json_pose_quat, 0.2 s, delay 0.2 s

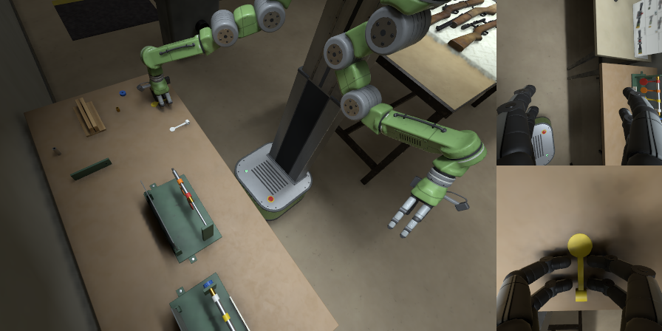R 489 -443 -3, 0 0 -100, -8 -100 0, 20, tips 19 -18 130, 18 18 131, -18 18 131, -18 -18 130. L 217 588 261, 43 27 -86, 90 -13 41, 126, tips 18 74 147, 18 -74 147, -18 -74 147, -18 74 147. Base. Camera 806 427 948, -40 -33 -86, -77 62 12
{"right": {"position": [0.489, -0.443, -0.003], "rotation": [0.001, 0.999, -0.041, -0.001], "gripper": 0.020, "thumb": [0.019, -0.018, 0.130], "index": [0.018, 0.018, 0.131], "middle": [-0.018, 0.018, 0.131], "ring": [-0.018, -0.018, 0.130]}, "left": {"position": [0.217, 0.588, 0.261], "rotation": [0.050, 0.705, 0.658, 0.260], "gripper": 0.126, "thumb": [0.018, 0.074, 0.147], "index": [0.018, -0.074, 0.147], "middle": [-0.018, -0.074, 0.147], "ring": [-0.018, 0.074, 0.147]}, "base": [0.000, 0.000, 0.000]}

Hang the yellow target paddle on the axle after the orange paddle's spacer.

{"right": {"position": [0.489, -0.442, -0.003], "gripper": 0.007, "thumb": [0.019, -0.011, 0.131], "index": [0.018, 0.011, 0.131], "middle": [-0.018, 0.011, 0.131], "ring": [-0.018, -0.011, 0.130]}, "left": {"position": [0.218, 0.588, 0.261]}}
